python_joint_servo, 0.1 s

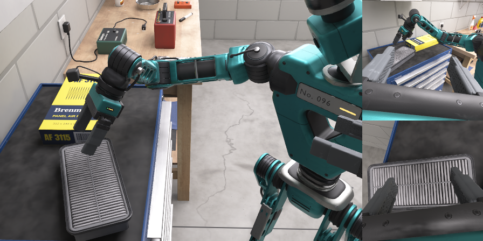R joints 61 55 -32 104 -127 100 47, 538 -368 159, 56 -14 -82, -34 -94 -7, 94. L joints 46 26 6 127 -71 83 -15, 336 108 333, 9 -99 -7, -99 -8 -15, 94. Torso joints 227. Camera 823 258 698, -55 -57 -60, -72 69 0
right.servo_j([1.059, 0.965, -0.557, 1.818, -2.220, 1.748, 0.828])
right.gripper.move(0.094)
left.servo_j([0.811, 0.447, 0.112, 2.211, -1.240, 1.451, -0.264])
left.gripper.move(0.094)
torso.move(0.227)

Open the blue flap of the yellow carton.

right.servo_j([1.095, 0.900, -0.621, 1.719, -2.278, 1.793, 0.848])
